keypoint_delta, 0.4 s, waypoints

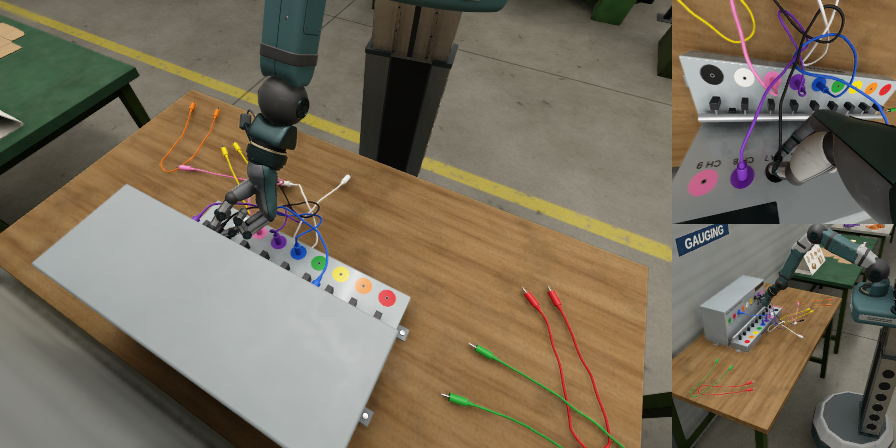R -201 465 298, -80 26 -55, 46 84 -27, 0, tips 16 35 124, 16 56 125, 6 44 71. Camera 1447, -1 83 55, 100 1 0

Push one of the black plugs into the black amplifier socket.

R496495493502504499497497502t504532485i507469483m500500496
